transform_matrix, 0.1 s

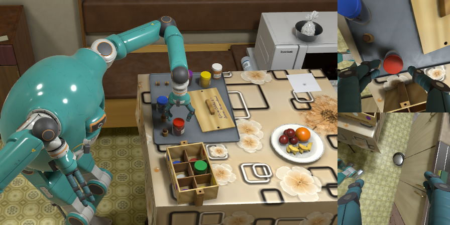R 286 -377 1083, 39 -1 -92, 62 -73 28, 126, tips 0 -75 146, 12 74 147, -12 74 147. L 419 245 849, 3 1 -100, 99 14 3, 60, tips 0 39 145, 12 -38 147, -12 -38 147. Base. Camera 770 -1122 2241, -20 69 -70, 95 31 3
right matrix: 0.676 0.623 0.393 0.286 0.682 -0.731 -0.015 -0.377 0.278 0.278 -0.920 1.083; gripper: 0.126; thumb: 0.000 -0.075 0.146; index: 0.012 0.074 0.147; middle: -0.012 0.074 0.147
left matrix: -0.141 0.989 0.034 0.419 0.990 0.141 0.005 0.245 0.000 0.034 -0.999 0.849; gripper: 0.060; thumb: 0.000 0.039 0.145; index: 0.012 -0.038 0.147; middle: -0.012 -0.038 0.147
base: 0.000 0.000 0.000

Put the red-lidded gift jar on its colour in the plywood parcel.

left matrix: -0.139 0.990 0.035 0.419 0.990 0.139 0.005 0.245 0.000 0.035 -0.999 0.846; gripper: 0.061; thumb: 0.000 0.040 0.146; middle: -0.012 -0.039 0.147
